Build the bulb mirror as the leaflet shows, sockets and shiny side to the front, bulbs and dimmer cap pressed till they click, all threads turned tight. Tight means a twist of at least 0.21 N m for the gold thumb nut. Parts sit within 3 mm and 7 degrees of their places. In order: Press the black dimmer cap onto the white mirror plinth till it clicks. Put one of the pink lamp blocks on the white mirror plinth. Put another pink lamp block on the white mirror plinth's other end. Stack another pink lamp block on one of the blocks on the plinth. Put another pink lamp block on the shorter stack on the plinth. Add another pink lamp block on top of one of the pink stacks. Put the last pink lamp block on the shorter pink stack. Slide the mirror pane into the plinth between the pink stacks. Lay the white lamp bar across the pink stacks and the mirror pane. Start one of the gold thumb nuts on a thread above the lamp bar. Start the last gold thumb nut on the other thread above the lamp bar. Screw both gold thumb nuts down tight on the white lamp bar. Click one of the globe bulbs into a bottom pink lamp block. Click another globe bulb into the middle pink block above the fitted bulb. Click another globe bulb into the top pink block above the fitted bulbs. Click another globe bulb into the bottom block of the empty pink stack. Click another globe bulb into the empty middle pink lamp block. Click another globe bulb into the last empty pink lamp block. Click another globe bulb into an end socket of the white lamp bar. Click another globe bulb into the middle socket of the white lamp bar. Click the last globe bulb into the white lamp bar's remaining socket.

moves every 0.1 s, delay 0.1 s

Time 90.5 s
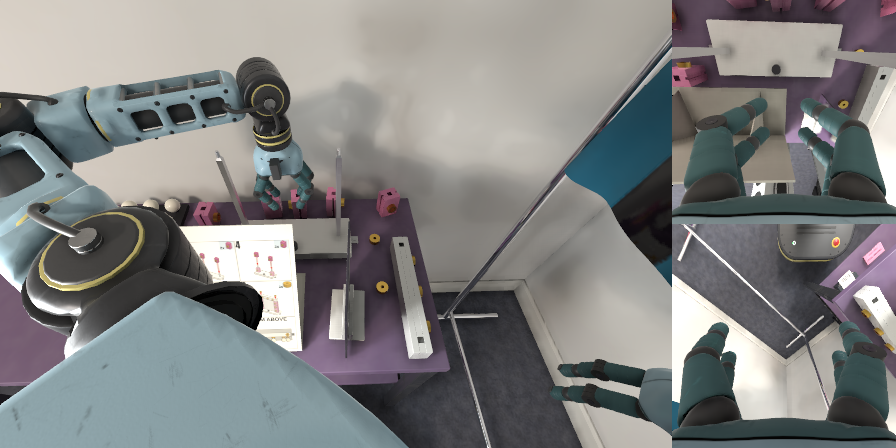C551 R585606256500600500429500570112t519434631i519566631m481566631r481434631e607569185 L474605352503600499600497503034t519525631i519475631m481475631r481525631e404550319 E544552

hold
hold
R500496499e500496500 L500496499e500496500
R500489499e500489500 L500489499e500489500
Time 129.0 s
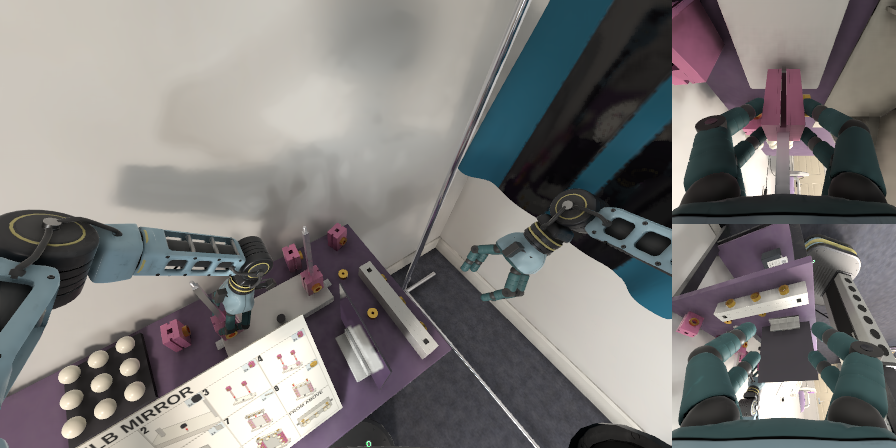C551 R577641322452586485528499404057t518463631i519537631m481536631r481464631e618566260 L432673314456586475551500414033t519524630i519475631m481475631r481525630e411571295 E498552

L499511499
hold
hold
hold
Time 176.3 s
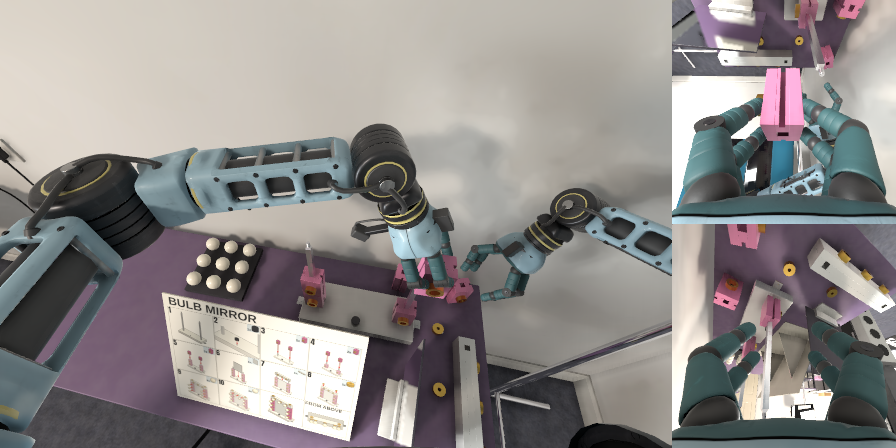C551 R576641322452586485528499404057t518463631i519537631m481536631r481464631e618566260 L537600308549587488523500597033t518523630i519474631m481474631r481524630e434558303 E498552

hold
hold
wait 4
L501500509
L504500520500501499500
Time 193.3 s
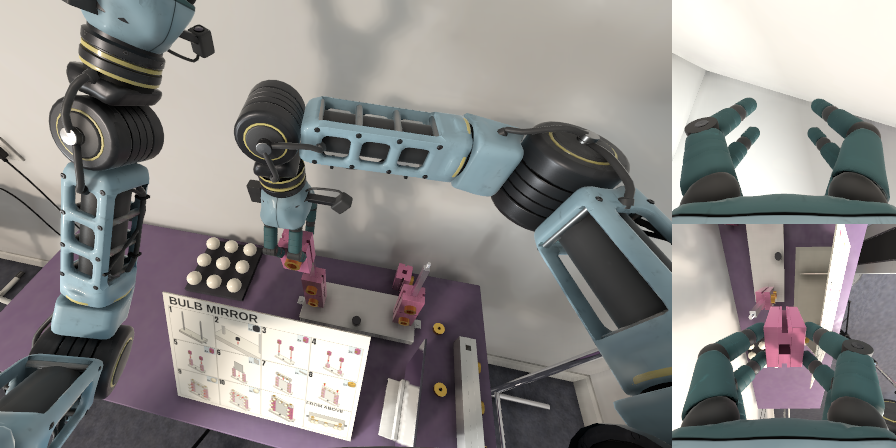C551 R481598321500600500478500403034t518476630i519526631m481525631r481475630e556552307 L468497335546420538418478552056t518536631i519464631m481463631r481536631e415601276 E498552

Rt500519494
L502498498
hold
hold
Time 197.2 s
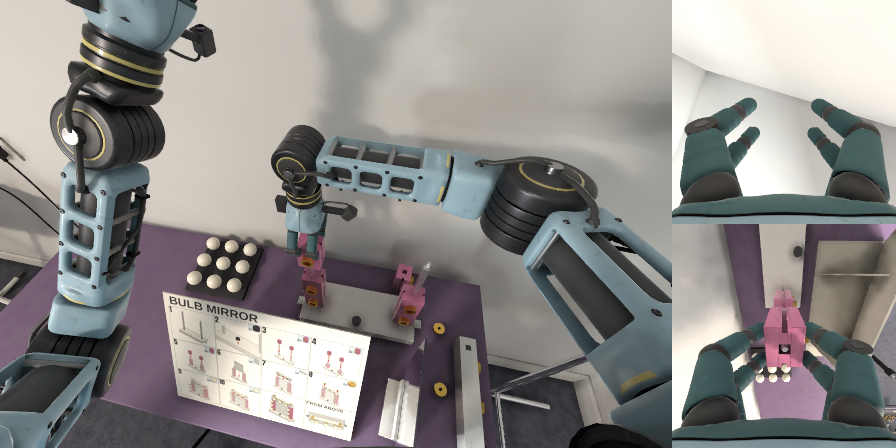C551 R485624335499600498479498402034t518476630i519526631m481525631r481475630e555563306 L469497335546420538418478552056t518536631i519464631m481463631r481536631e414600276 E498552

R501531499
R501521499
R501515499
R501508499
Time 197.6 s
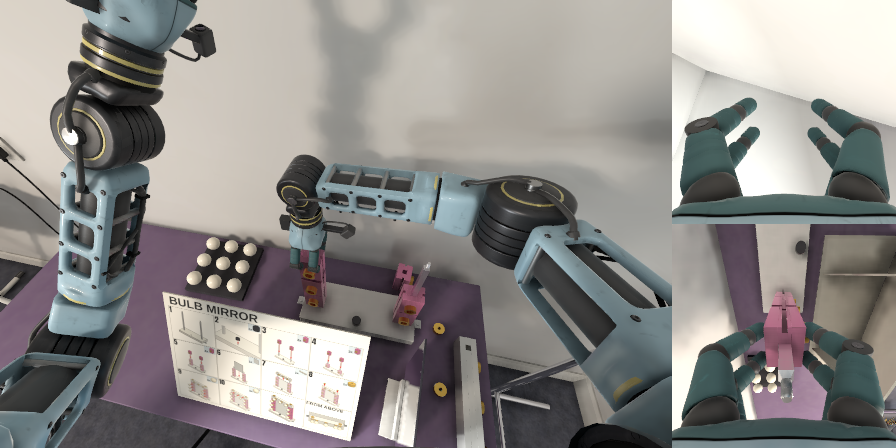C551 R485636335499600499479498402034t518476631i519526631m481525631r481475630e554568304 L469497335546420538418478552056t518536631i519464631m481463631r481536631e414600276 E498552

hold
hold
hold
Rt500514496i500475491m500475491r500523492
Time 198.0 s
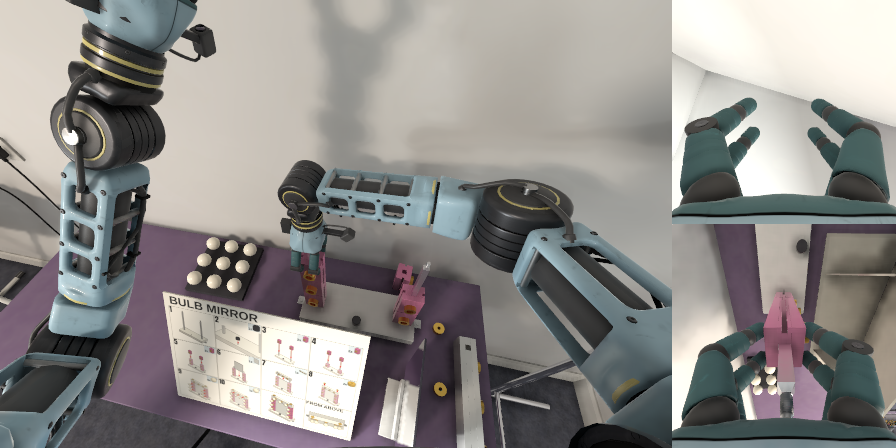C551 R485638335499600499479499402034t518476631i519526631m481525631r481475630e554569304 L469497335546420538418478552056t518536631i519464631m481463631r481536631e414600276 E498552

Rt500505499i500491498m500491498r500508498
Rt500499500i500501500m500501500r500499500
Rt500497500i500503500m500503500r500497500
Rt500495500i500505500m500505500r500495500
Rt500488500i500510500m500511500r500489500
Rt500490500m500509500r500491500
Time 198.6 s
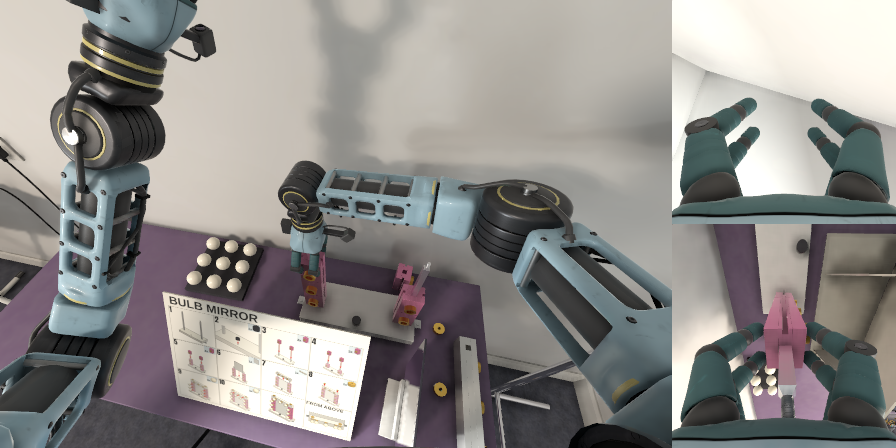C551 R485638335499600499479499402043t518471631i519530631m481530631r481471631e554569304 L469497335546420538418478552056t518536631i519464631m481463631r481536631e414600276 E498552

Rt500494500i500505500m500506500
Rm500502500
hold
hold
hold
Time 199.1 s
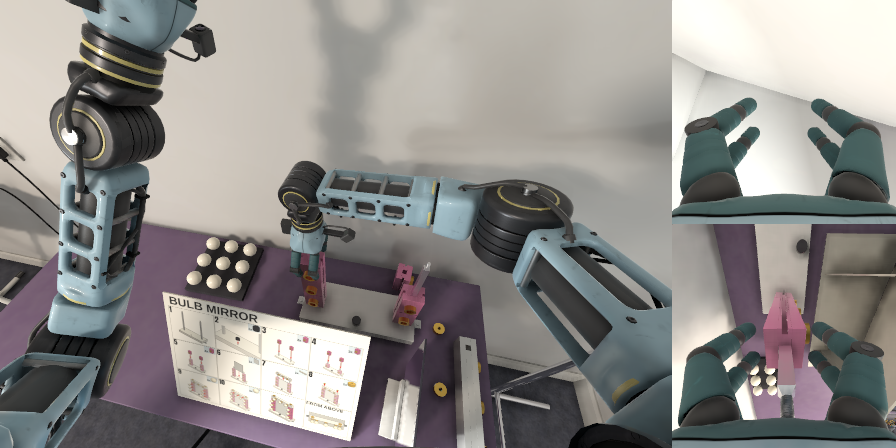C551 R485638335499600499479499402057t518463631i519536631m481537631r481464631e554569304 L469497335546420538418478552056t518536631i519464631m481463631r481536631e414600276 E498552

R501486499t500497500i500503500m500503500r500497500
R501472499
R501459499
R501453499
R497449499500498503500
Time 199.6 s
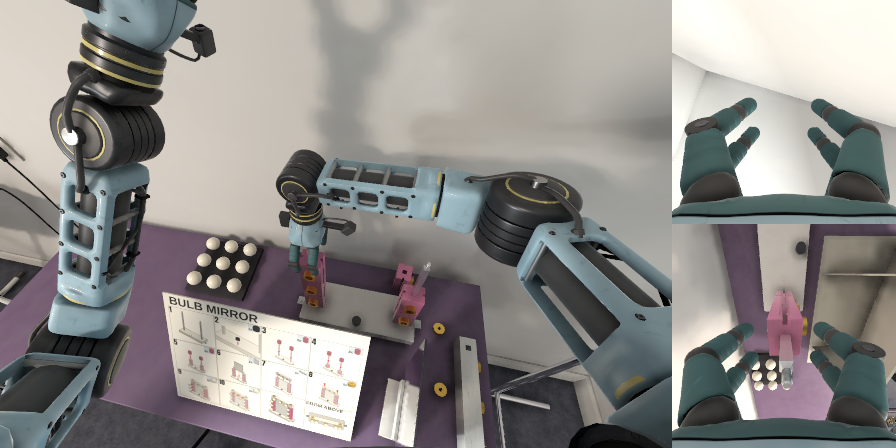C551 R485631335499600499479499402062t518461631i519539631m481539631r481461631e555566305 L469497335546420538418478552056t518536631i519464631m481463631r481536631e414600276 E498552

R492448499500495507500
R483454501500490515500
R475460502501486522500
R470466502503483527500
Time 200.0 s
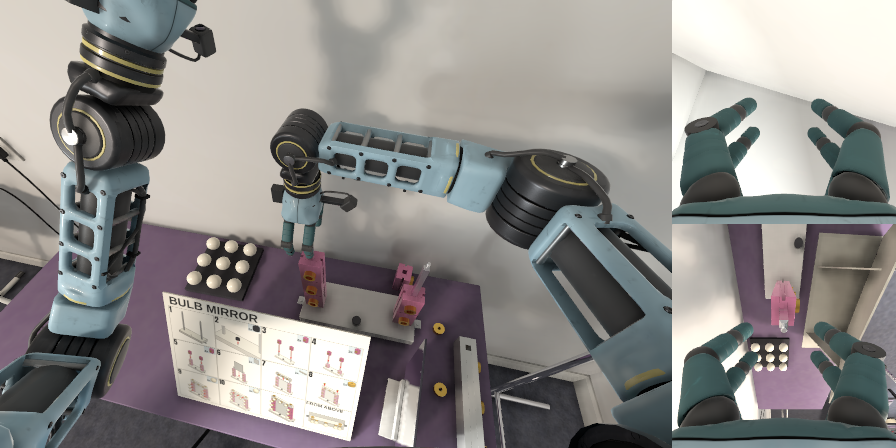C551 R482613335492600499484498401063t518460631i519539631m481539631r481461631e557559306 L469497335546420538418478552056t518536631i519464631m481463631r481536631e414600276 E498552

R469468503505482529500
R471467505508483529500
R475465508510485529500
R481462512513487530500
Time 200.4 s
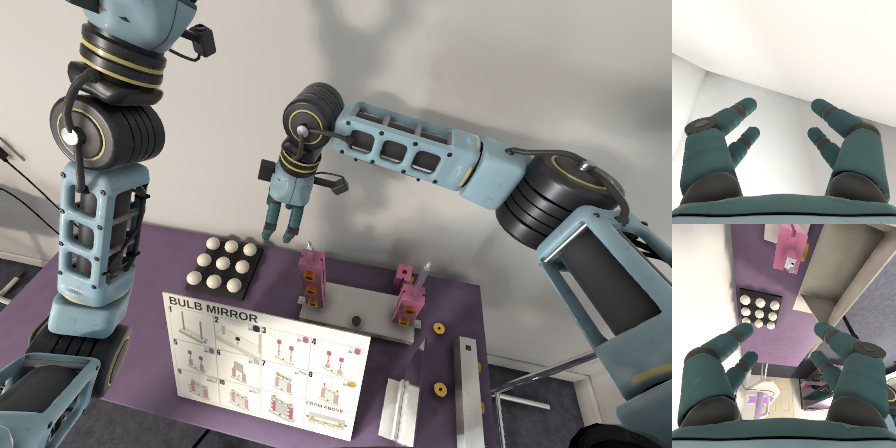C551 R470602337460592499505501400063t518460631i519539631m481539631r481461631e561561306 L469497335546420538418478552056t518536631i519464631m481463631r481536631e414600276 E498552

R486459516515489530500
R494456521518491529500
R502457524519494528500
R519473524517498523500
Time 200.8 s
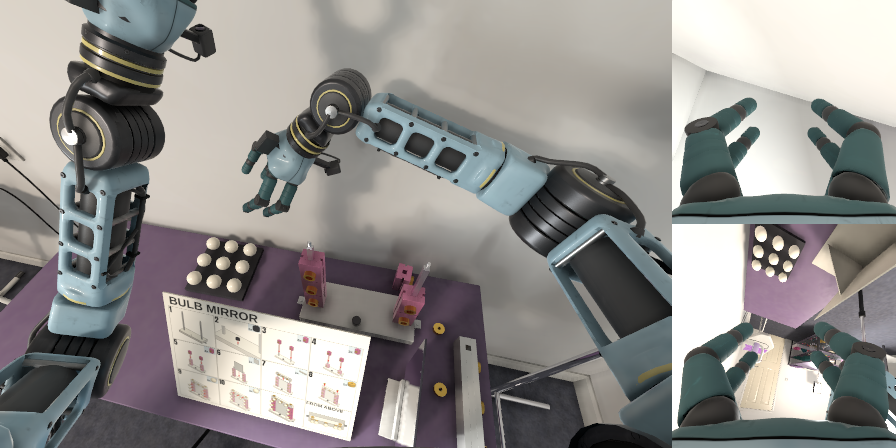C551 R464587343432573506516522404063t518460631i519539631m481539631r481461631e567565304 L469497335546420538418478552056t518536631i519464631m481463631r481536631e414600276 E498552

R534493522513501517500
R546519515505504507500
R550539507498506498500
R550551501493508491500
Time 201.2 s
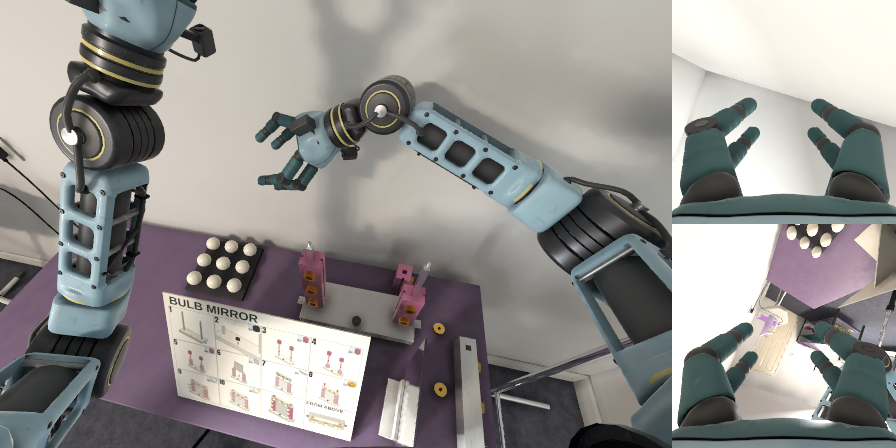C551 R473582351418555516509541409063t518460631i519539631m481539631r481461631e579571299 L469497335546420538418478552056t518536631i519464631m481463631r481536631e414600276 E498552

R549555498491509488500
R548555497491509488500
R549555497491509488500
R549555497491510488500
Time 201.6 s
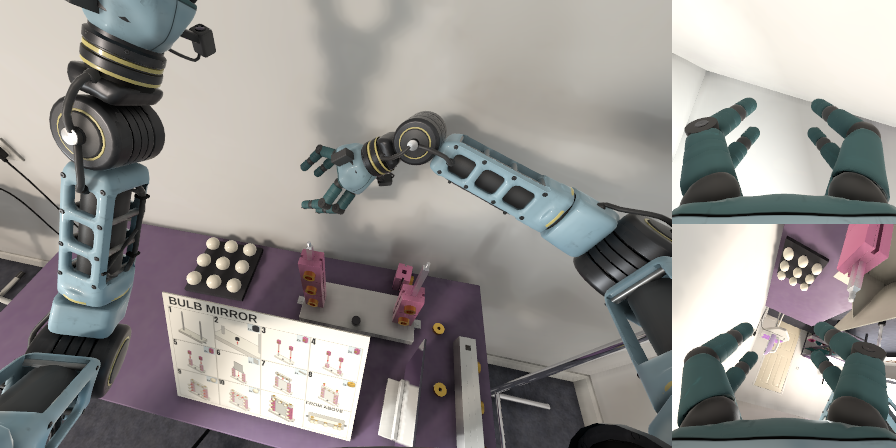C551 R490600351426565519504532405063t518460631i519539631m481539631r481461631e590575292 L469497335546420538418478552056t518536631i519464631m481463631r481536631e413600276 E498552

R549555497492510487500
R548555497492510487500
R548555497493510487500
R548555498493511488500
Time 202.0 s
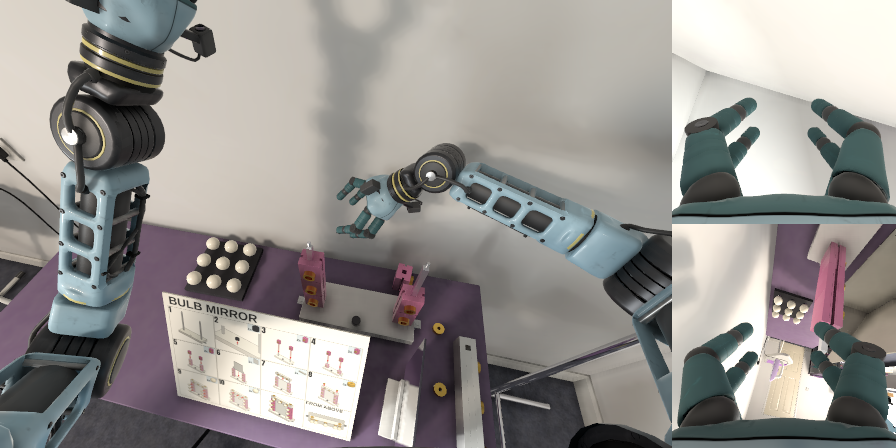C551 R507620350438576519496522402063t518460631i519539631m481539631r481461631e596577286 L469497335546420538418477552056t518536631i519464631m481463631r481536631e413600276 E498552

R548554498494512488500
R548555497495512488500
R548554497495512488500
R548555497495512488500
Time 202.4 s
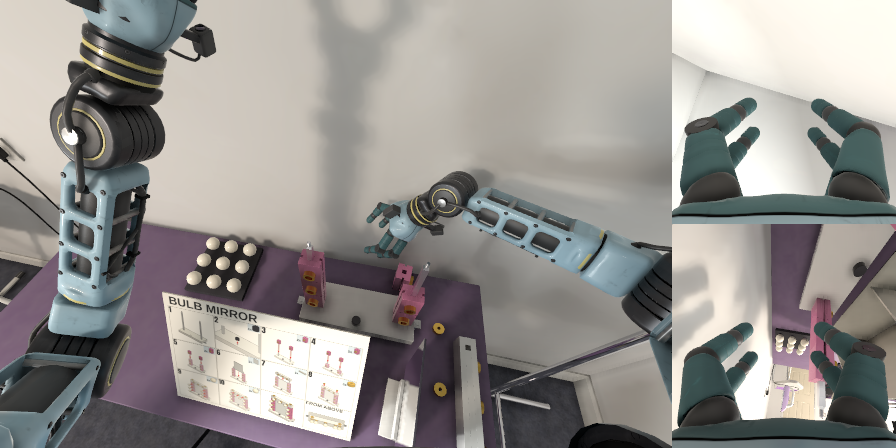C551 R524640349452586520486515402063t518460631i519539631m481539631r481461631e600579281 L469497335546420538418478552056t518536631i519464631m481463631r481536631e413600276 E498552

R547554498496512488500
R545551498497511488500
R541547497497511489500
R533538498498509491500
